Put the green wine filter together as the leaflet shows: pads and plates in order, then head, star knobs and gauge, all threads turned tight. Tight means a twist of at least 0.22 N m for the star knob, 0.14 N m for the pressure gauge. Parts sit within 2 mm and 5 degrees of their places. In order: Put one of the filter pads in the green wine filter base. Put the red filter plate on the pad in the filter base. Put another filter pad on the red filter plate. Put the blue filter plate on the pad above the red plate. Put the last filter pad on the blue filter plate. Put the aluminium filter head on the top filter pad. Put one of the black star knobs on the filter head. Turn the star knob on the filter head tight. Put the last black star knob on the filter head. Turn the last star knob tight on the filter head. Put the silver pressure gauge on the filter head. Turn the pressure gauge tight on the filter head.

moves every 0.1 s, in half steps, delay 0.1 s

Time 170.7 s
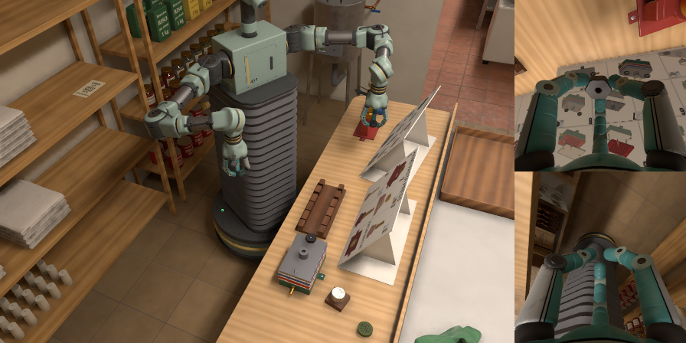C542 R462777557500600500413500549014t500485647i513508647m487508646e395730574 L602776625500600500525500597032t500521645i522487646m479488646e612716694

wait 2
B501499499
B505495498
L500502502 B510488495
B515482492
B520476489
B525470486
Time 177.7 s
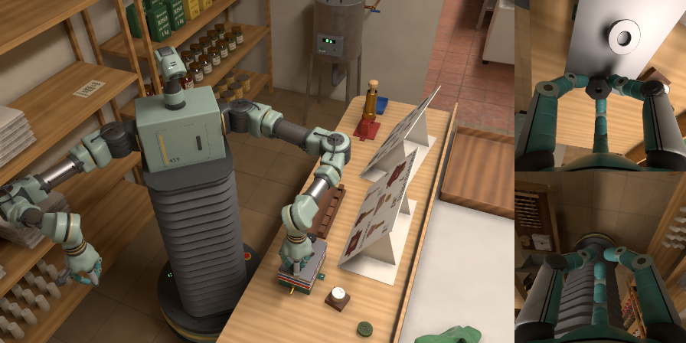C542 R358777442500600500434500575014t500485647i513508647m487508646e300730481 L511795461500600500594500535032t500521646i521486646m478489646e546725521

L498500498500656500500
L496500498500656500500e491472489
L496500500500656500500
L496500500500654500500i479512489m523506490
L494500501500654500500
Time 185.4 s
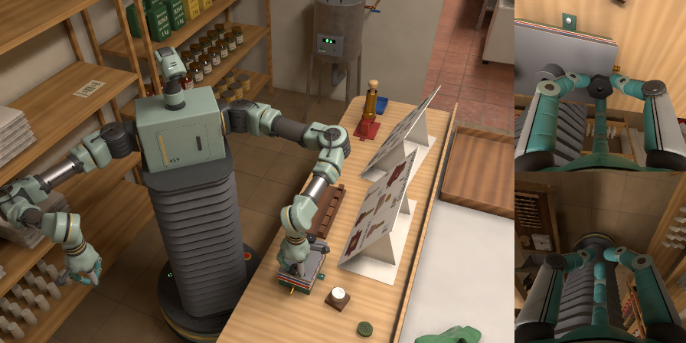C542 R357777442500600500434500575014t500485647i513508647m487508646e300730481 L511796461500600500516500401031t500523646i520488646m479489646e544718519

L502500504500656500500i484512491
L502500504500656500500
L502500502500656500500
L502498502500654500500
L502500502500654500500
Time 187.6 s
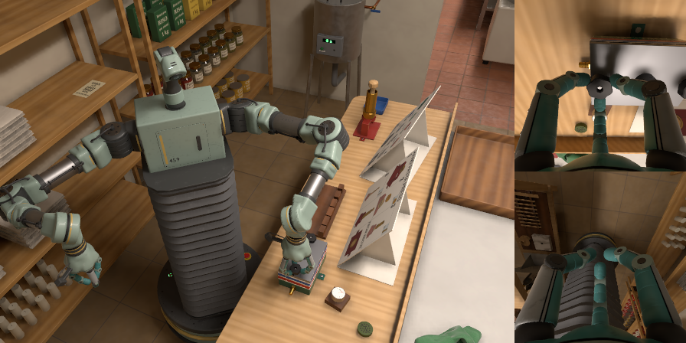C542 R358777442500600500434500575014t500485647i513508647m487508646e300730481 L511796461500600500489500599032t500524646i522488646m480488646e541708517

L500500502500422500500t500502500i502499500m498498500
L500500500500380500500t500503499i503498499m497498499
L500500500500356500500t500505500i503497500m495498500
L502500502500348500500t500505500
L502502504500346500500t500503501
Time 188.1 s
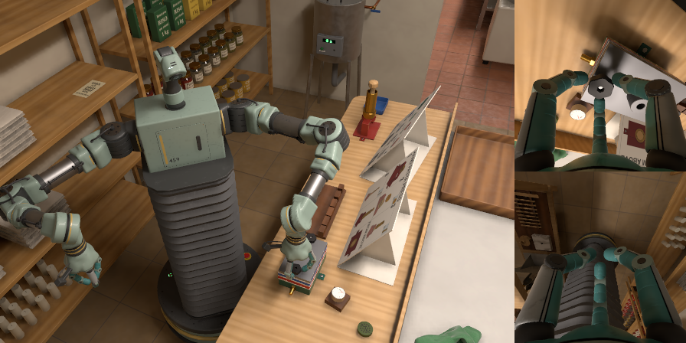C542 R357777442500600500434500575014t500485647i513508647m487508646e300730481 L511796460500600500440500580040t500528646i525486646m477485646e541710518

L500502504500344500500e504510502
L500500502500344500500m499500500
L500500502500344500500
L500500502500346500500
L500502502500346500500
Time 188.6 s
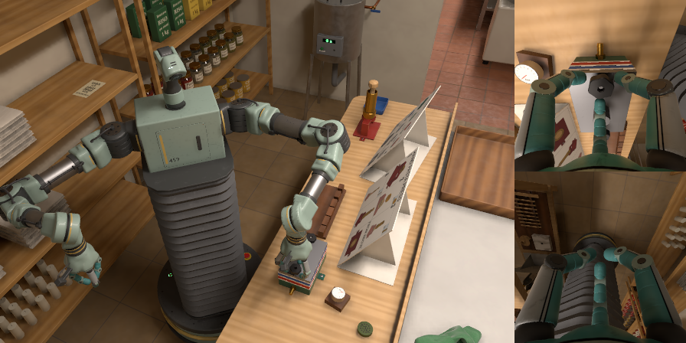C542 R357777442500600500434500575014t500485647i513508647m487508646e300730481 L511796460500600500401500484045t500531647i527485646m474484646e542712518

L500500502500346500500
L500500502500344500500
L500500502500344498500
L500500502500344498500
L500502502500344498500
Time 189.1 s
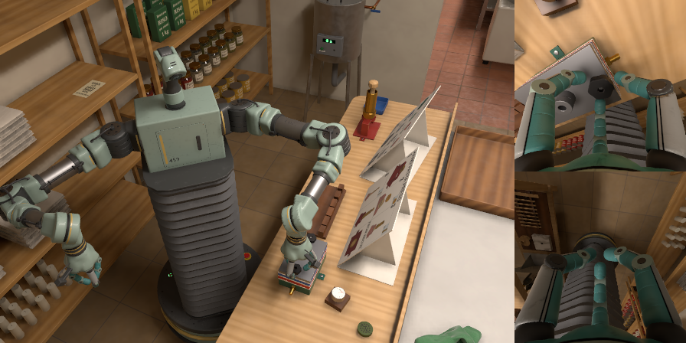C542 R357777442500600500434500575014t500485647i513508647m487508646e300730481 L511796461500600500468500405045t500531647i527485646m474484646e543716519

L500502502500344500500e502516500
L500500502498344500500
L500500502500346500500
L500500502500346500500
L500502502500346500500
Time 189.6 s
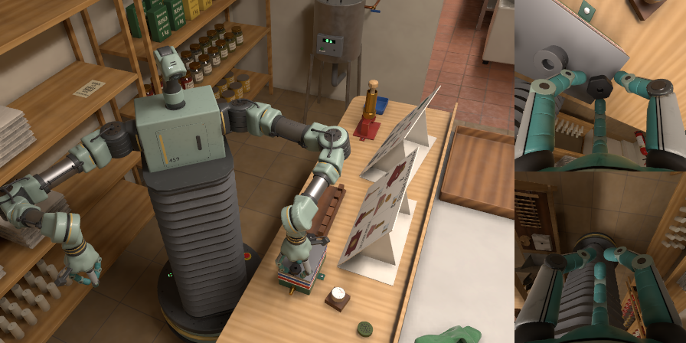C542 R358777442500600500434500575014t500485647i513508647m487508646e300730481 L511796460500600500569500428045t500531647i527485646m474484646e544719520

L500502502500344500500
L500500502500344500500
L500500502500344500500
L500500502500344500500e502520502
L500500502500344500500
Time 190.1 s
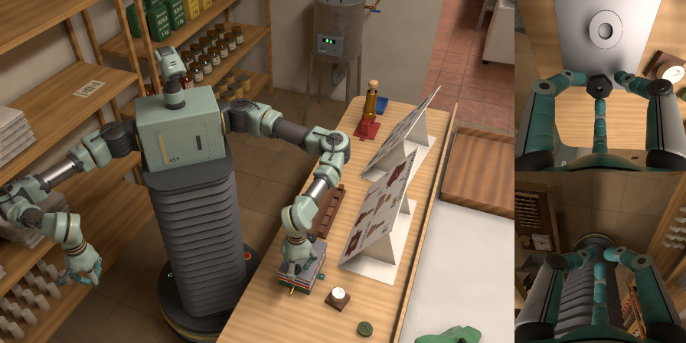C542 R357777442500600500434500575014t500485647i513508647m487508646e300730481 L511796460500600500596500527045t500531647i527485646m474484646e545724521

L500500502500370500500
L500500504500418500500
L500500502500462500500
hold
hold
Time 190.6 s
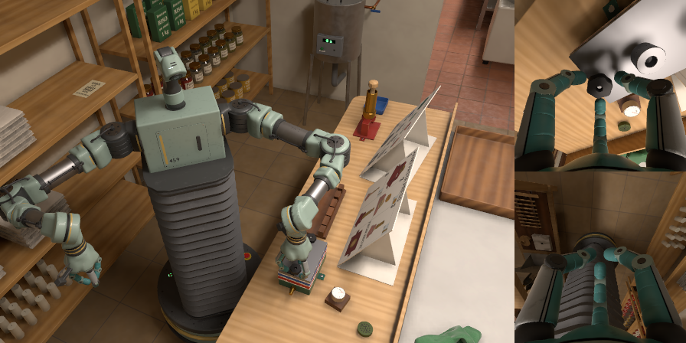C542 R357777442500600500434500575014t500485647i513508647m487508646e300730481 L511796461500600500549500587045t500531647i527485646m474484646e545727521

hold
L500502502500502500500t500495500i497502500m503502500
L500502502500512500500t500487500i490506500m510506500
L500500502500552500500i490506500
L500500502498598500500t500494500i497501500m505503500
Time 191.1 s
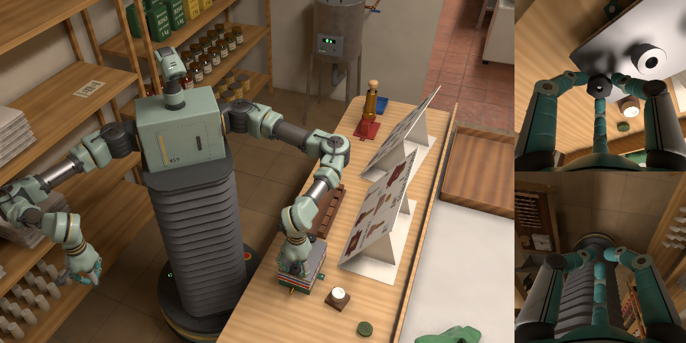C542 R357777442500600500434500575014t500485647i513508647m487508646e300730481 L511796461500600500550500586034t500524647i523487647m478487647e545727521

L500500502498634500500t500495497i495504497m504502498
L500502502498650500500t500489494i487509493m512507494
L500502502500654500500t500483492i480513489m519511490
L500500502500656500500t500482491i479514488m521512488
L500500502500656500500t500483492i480514489
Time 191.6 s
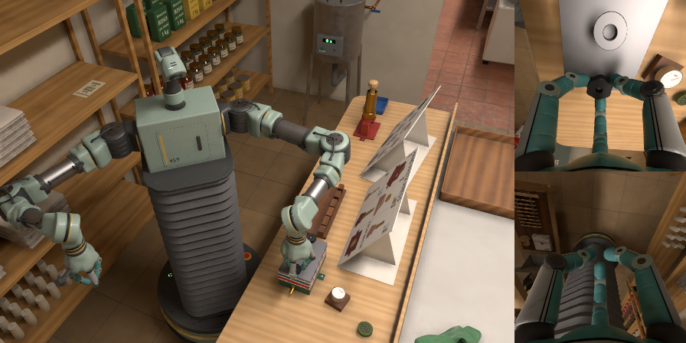C542 R358777442500600500434500575014t500485647i513508647m487508646e300730481 L511796461500600500599500512031t500522647i521487646m479488647e545724521

L500500502500656500500m521511489e493474491
L500500502500656500500
L500498504500656500500
L500500504500656500500
L502500504500656500500
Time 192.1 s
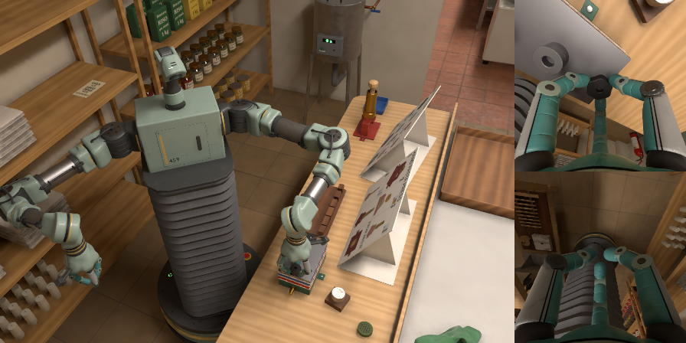C542 R357777442500600500434500575014t500485647i513508647m487508646e300730481 L511796460500600500556500417031t500522646i521487646m479488646e544719520

L502500504500656500500
L502500504498656500500
L502500504498656500500i481515490m522510489
L502500504500656500500
L502500502500654500500e492474495
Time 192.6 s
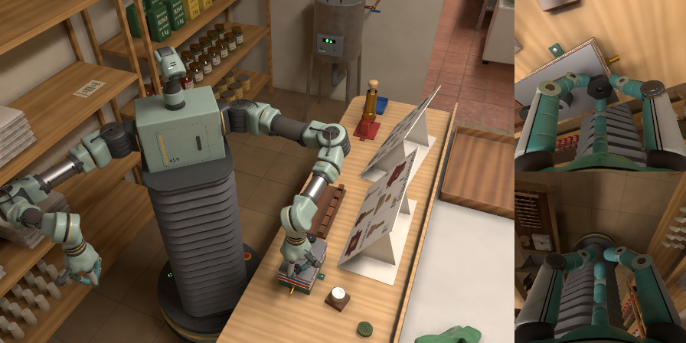C542 R357777442500600500434500575014t500485647i513508647m487508646e300730481 L510796460500600500453500412031t500523647i521488646m479489646e543716519

L504500502500654500500
L504500502500656500500
L504500502500656500500
L504500500500656500500
L502500500500656500500
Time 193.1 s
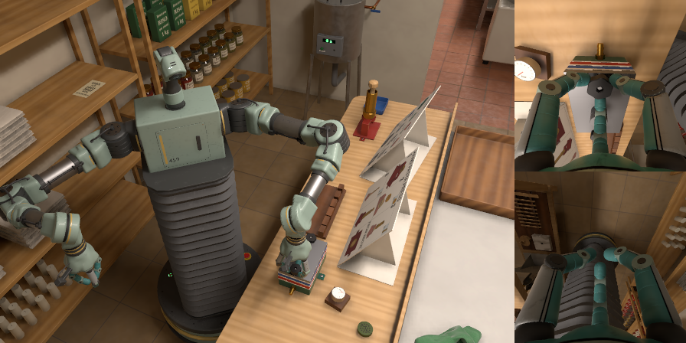C542 R357777442500600500434500575014t500485647i513508647m487508646e300730481 L511796461500600500400500500031t500523647i521489647m480489646e542712518

L502500500498656500500
L502500500498656500500
L502500500500656500500
L502500500500648500500
L502500500500608500500
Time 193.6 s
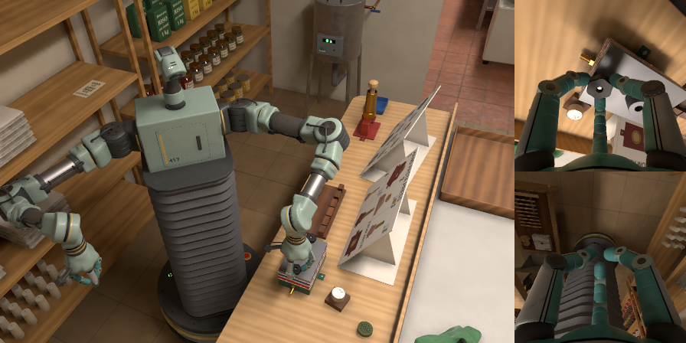C542 R358777442500600500434500575014t500485647i513508647m487508646e300730481 L511796461500600500454500589031t500523647i522489647m481488646e541709518

Li479513488m519511489
hold
L500500500500506500500
hold
hold
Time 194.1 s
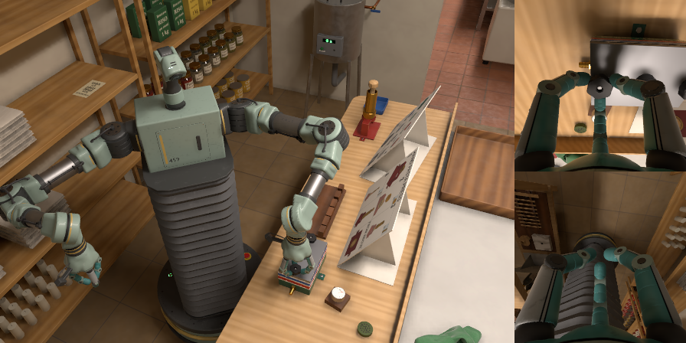C542 R357777442500600500434500575014t500485647i513508647m487508646e300730481 L511796461500600500489500599031t500523647i522489647m481489646e541709517

hold
L500498502500496500500t500491497i489506496m510505496
L500498502500484500500t500499500i499500500m501500500
L500500502500444500500t500501500i501499500m499499500
L500500502500400500500t500503500i502499500m498499500
L500500502500366500500t500503499i502498499m497499499
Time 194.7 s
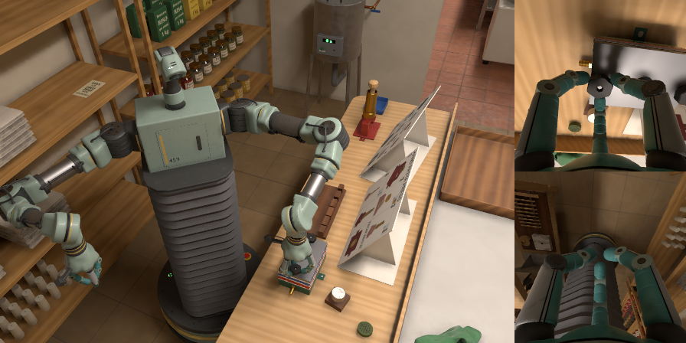C542 R358777442500600500434500575014t500485647i513508647m487508646e300730481 L511796461500600500474500597035t500525647i524488647m479487647e541709517

L500500502500350498500t500506499i504497499m494498499
L500502502500346498500t500505499i503497500m494498500
L500502502500344500500t500503500m496498501e502508500
L500502502500344500500
L500500502498344500500i500499500
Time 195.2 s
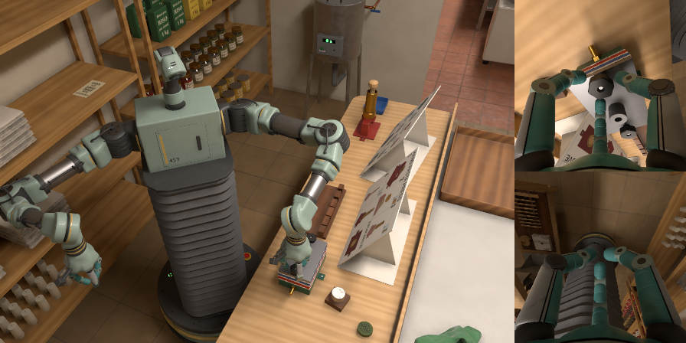C542 R357777442500600500434500575014t500485647i513508647m487508646e300730481 L511796460500600500404500527047t500532646i527485647m473485647e542711518

L500500502500346500500
L500500504500346500500
L500500502500346500500
L500500502500344500500
L500500502500344500500
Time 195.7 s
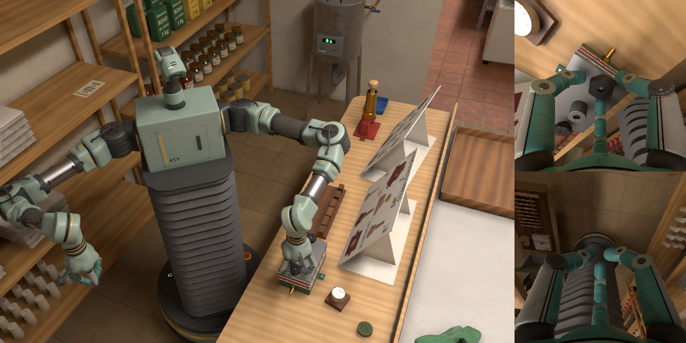C542 R357777442500600500434500575014t500485647i513508647m487508646e300730481 L511796460500600500431500427047t500532647i527484647m473484647e543713519

L500502504500344500500
L500500502500344500500
L500502502500344500500
L500502502500344500500
L500500502500346500500e500516498
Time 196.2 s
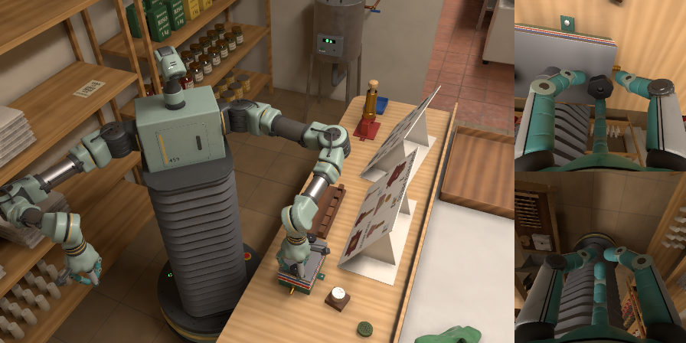C542 R357777442500600500434500575014t500485647i513508647m487508646e300730481 L511796460500600500533500405047t500532647i527484647m473484647e544718520

L500500502500346500500
L500500502500346500500
L500502502500344500500
L500502502500344500500
L500500502500344500500
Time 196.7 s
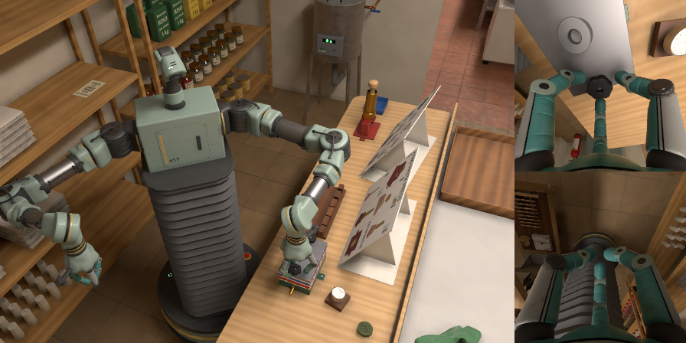C542 R357777442500600500434500575014t500485647i513508647m487508646e300730481 L511796460500600500599500484047t500532647i527484647m473484647e545721520

L500500502500344500500
L500500502500344500500
L500500502500352500500e500518500
L500502502500394500500
L500500502500440500500
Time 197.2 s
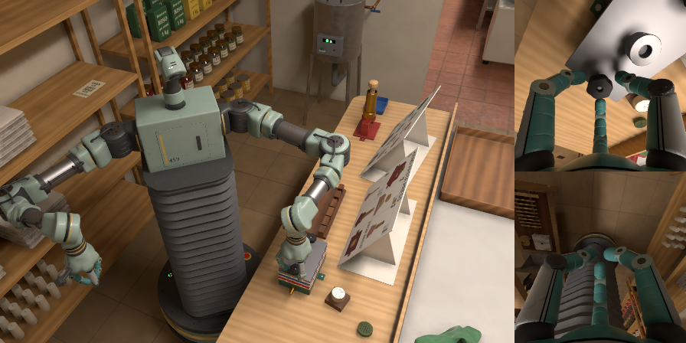C542 R357777442500600500434500575014t500485647i513508647m487508646e300730481 L511796461500600500561500579047t500532647i527484647m473484647e545727521

hold
L500500502
hold
hold
L500500502500502500500t500492500i493504500m508504500
L500500502500512500500t500488500i489506500m511506500
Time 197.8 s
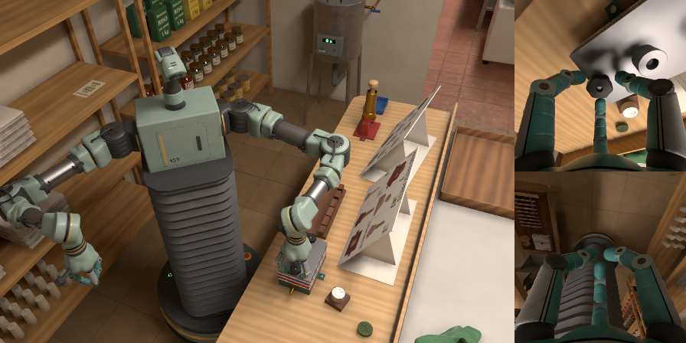C542 R357777442500600500434500575014t500485647i513508647m487508646e300730481 L511796461500600500547500588047t500531647i527484647m473485647e545727521

L500500502500552500500t500488500i490506500m510506500
L500502502500598500500t500498498i495503497m504503497
L500502502500634500500t500493495i489508493m511506493
L500502502500650500500t500489493i484511490m517508490
L500500502500654500500t500491496i487510493m514506493
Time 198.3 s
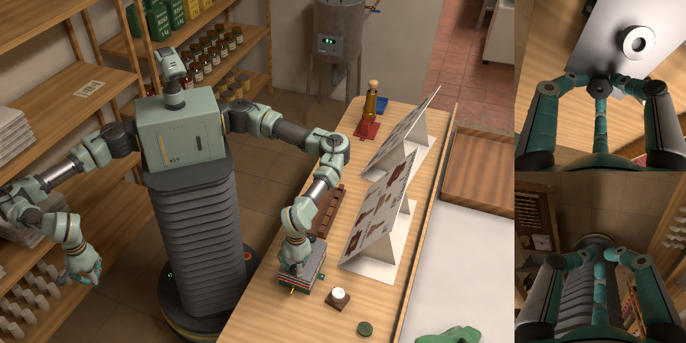C542 R357777442500600500434500575014t500485647i513508647m487508646e300730481 L511797460500600500585500553033t500524646i521487646m479489646e545725521

L500498502500656500500t500490496i485511493m515506493
L502498502500656500500t500488495i483512491m517508492
L502498502500656500500t500486494i482513490m519509490
L502498502500656500500
L502498504500656500500m520508490e496474498
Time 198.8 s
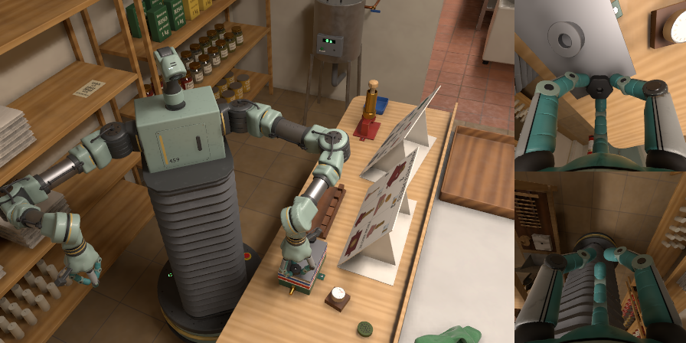C542 R357777442500600500434500575014t500485647i513508647m487508646e300730481 L511797460500600500586500450032t500524645i521487646m479489646e544721520

L502498504500656500500
L502498504500656500500
L502498502500656500500
L502498502500656500500
L504498502500656500500
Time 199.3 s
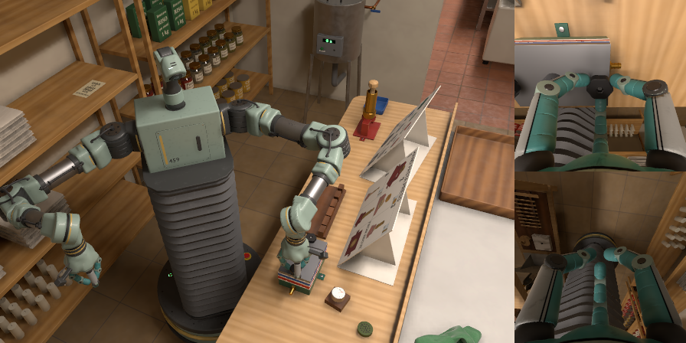C542 R357777442500600500434500575014t500485647i513508647m487508646e300730481 L510797460500600500495500400032t500524646i521487646m479489646e543717519

L504498502500656502500
L504498502500656500500
L504498502500654500500
L504498502498654500500e493480493
L504498500500656500500
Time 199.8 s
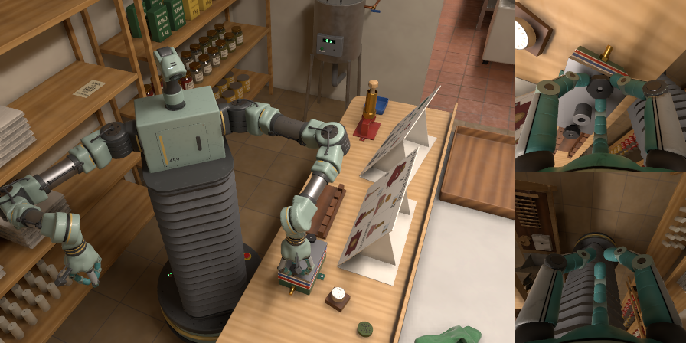C542 R357777442500600500434500575014t500485647i513508647m487508646e300730481 L511797461500600500409500458032t500524646i521488646m479489646e542714518

L502498500500656500500
L502500500500656500500m519507491
L502498500500656500500
L502498500500656500500
L502498500500656500500
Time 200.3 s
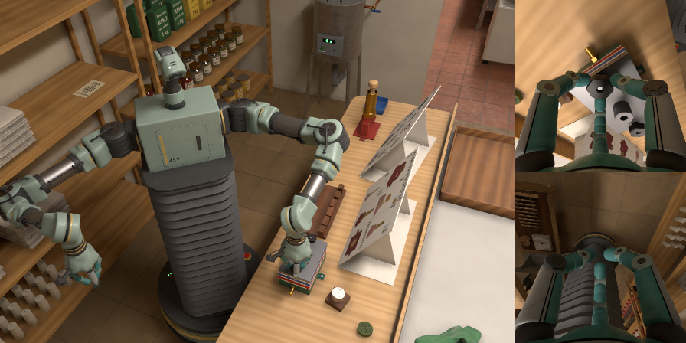C542 R357777442500600500434500575014t500485647i513508647m487508646e300730481 L511797461500600500420500560032t500524646i522488646m480488646e541710518

L500498500500648500500
L500498502500608500500
L500498502
Lm517509491
L500498502500506500500
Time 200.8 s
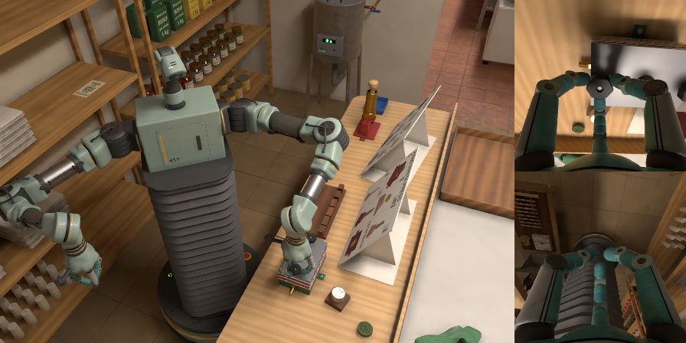C542 R358777442500600500434500575014t500485647i513508647m487508646e300730481 L511797461500600500487500599032t500524646i522489646m481488646e541709517

hold
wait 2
L500498502500496500500t500493497i490506496m509505496
L500498502498486500500t500501500i499500500m501500500
L500498502498446500500t500502500i501499500m499499500
L500500502500400500500t500502500i502498500m498499500
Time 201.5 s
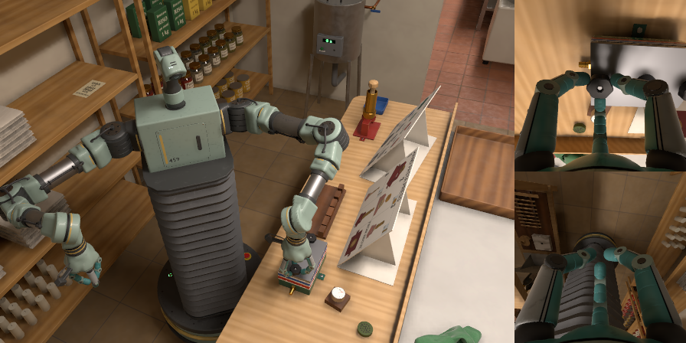C542 R358777442500600500434500575014t500485647i513508647m487508646e300730481 L511797460500600500486500599034t500525646i523489646m480488646e541709517

L500500502500366500500t500503500i503498500m497499500
L500502502500350500500m497499500e502510500
L500502504500346500500
L500502504500346500500i501499500m497499500
L500500502500346500500t500501500m497499500
